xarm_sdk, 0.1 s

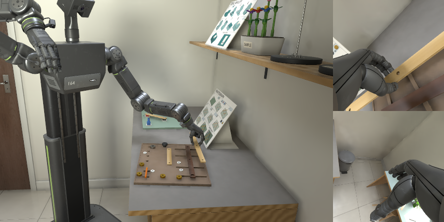R 454 -307 529, 0 0 -100, 100 0 0, 81, tips 13 -10 103, 18 89 104, 3 90 105, -11 90 102, -24 88 86. L 540 399 73, 1 0 -100, -70 -72 0, 19, tips 13 -23 104, 20 -55 105, 5 -55 105, -9 -35 47, -18 -35 43. Base. Camera 1264 -676 657, -63 72 -30, 74 67 3
right.set_servo_cartesian([453.6, -306.7, 529.2, -179.8, -0.1, 90.0])
right.set_gripper_position(850)
right.move_thumb(12.5, -10.4, 103.3)
right.move_index(17.7, 89.0, 104.3)
right.move_middle(3.3, 89.6, 105.3)
right.move_ring(-10.5, 89.9, 102.2)
right.move_little(-23.7, 87.8, 85.8)
left.set_servo_cartesian([539.9, 399.2, 73.1, -179.9, -0.3, -44.1])
left.set_gripper_position(203)
left.move_thumb(12.7, -22.9, 104.2)
left.move_index(20.0, -54.8, 105.2)
left.move_middle(5.4, -54.7, 105.0)
left.move_ring(-8.5, -35.5, 47.3)
left.move_little(-18.3, -34.7, 43.0)
base.move(0.0, 0.0, 0.0)

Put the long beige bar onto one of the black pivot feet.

right.set_servo_cartesian([452.9, -305.9, 529.6, -179.9, 0.0, 90.0])
left.set_servo_cartesian([477.5, 451.8, 75.6, -179.9, -0.3, -38.6])
left.set_gripper_position(50)
left.move_thumb(13.8, -37.5, 99.8)
left.move_index(19.0, -47.4, 103.2)
left.move_middle(5.0, -47.4, 102.1)
left.move_ring(-8.9, -34.9, 47.7)
left.move_little(-17.9, -34.7, 42.9)
base.move(-0.2, -0.1, 0.0)
